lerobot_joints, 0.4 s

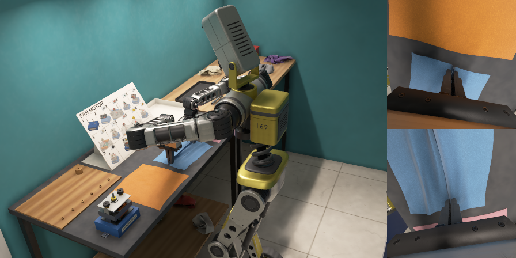R joints 63 38 -81 116 -113 91 -13, 361 -115 14, 1 0 -100, 100 -3 1, 3. L joints 83 32 -104 111 78 -76 -10, 371 88 14, 0 0 -100, 100 -3 0, 4. Torso joints 428. Base. Camera -476 1312 970, 44 -76 -47, -88 -47 -7
{"right_j1.pos": 62.9, "right_j2.pos": 38.0, "right_j3.pos": -81.1, "right_j4.pos": 115.6, "right_j5.pos": -112.9, "right_j6.pos": 91.5, "right_j7.pos": -12.8, "right_grip.pos": 3, "left_j1.pos": 83.4, "left_j2.pos": 31.5, "left_j3.pos": -104.1, "left_j4.pos": 111.2, "left_j5.pos": 77.8, "left_j6.pos": -75.7, "left_j7.pos": -9.6, "left_grip.pos": 3, "t1.pos": 428.3, "forward.pos": 0.0, "left.pos": 0.0, "turn_left.pos": 0.0}

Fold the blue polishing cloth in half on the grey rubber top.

{"right_j1.pos": 63.1, "right_j2.pos": 38.0, "right_j3.pos": -81.0, "right_j4.pos": 116.4, "right_j5.pos": -112.3, "right_j6.pos": 92.3, "right_j7.pos": -12.1, "right_grip.pos": 20, "left_j1.pos": 83.2, "left_j2.pos": 31.6, "left_j3.pos": -104.3, "left_j4.pos": 111.2, "left_j5.pos": 77.8, "left_j6.pos": -75.6, "left_j7.pos": -9.6, "left_grip.pos": 5, "t1.pos": 428.0, "forward.pos": 0.0, "left.pos": 0.0, "turn_left.pos": 0.0}
